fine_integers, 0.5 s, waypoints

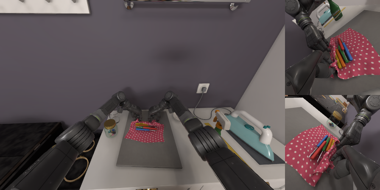R 634 -53 239, 0 1 -100, 1 100 1, 15, tips 15 26 125, 15 68 126, 6 43 74, -10 40 66, -22 39 60. L 634 68 239, 0 -2 -100, -11 99 -3, 0, tips 15 -47 123, 15 -62 125, 7 -44 65, -9 -41 57, -21 -40 52. Base. Camera 122 4 744, 87 4 -49, 4 -100 0
63350,-5312,23940,223,31374,101,1486,1492,2578,12455,1469,6783,12603,642,4347,7424,-985,4003,6644,-2156,3927,6005,63394,6800,23889,-1653,31338,-393,0,1527,-4690,12303,1537,-6231,12462,679,-4393,6531,-936,-4070,5747,-2124,-4002,5222,0,0,0

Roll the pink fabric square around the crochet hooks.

63438,-5213,23550,253,31393,51,282,1504,3529,12459,1508,6172,12560,660,4359,7404,-993,4101,6498,-2132,3906,5950,63391,6936,23609,-1678,31369,-302,0,1611,-5654,11868,1716,-5012,12091,682,-4494,6232,-1003,-4316,5580,-2147,-4160,5067,57,29,2
